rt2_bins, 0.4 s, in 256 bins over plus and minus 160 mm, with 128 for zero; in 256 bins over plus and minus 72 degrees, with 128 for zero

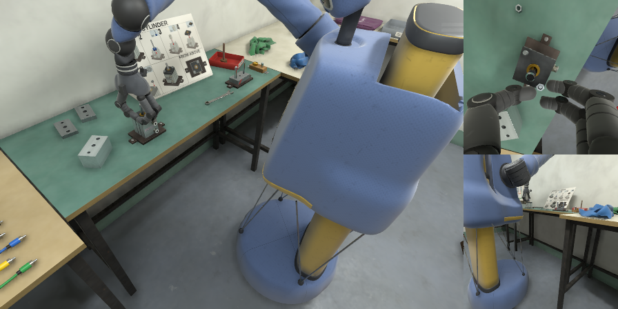R 592 278 892, 0 0 -100, -98 -19 -1, 11, tips 0 -19 159, 15 18 160, -15 9 157. Base. Camera -19 752 1420, 33 -64 -69, -87 -49 4

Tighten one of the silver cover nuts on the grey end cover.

0 125 126 128 127 128 206 247 128 133 128 128 124 128 128 126 130 128 128 128
